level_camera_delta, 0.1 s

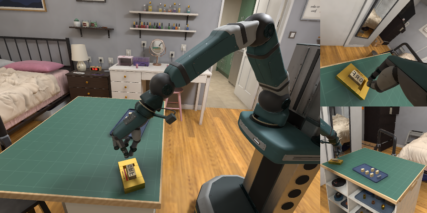R -87 355 405, -1 100 1, -92 0 -40, 0, tips 15 37 124, 18 50 125, 6 44 71. Camera 428, 2 42 91, 100 -4 0

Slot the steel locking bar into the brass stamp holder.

R501480520500504500528t500478500i498527501m500500502
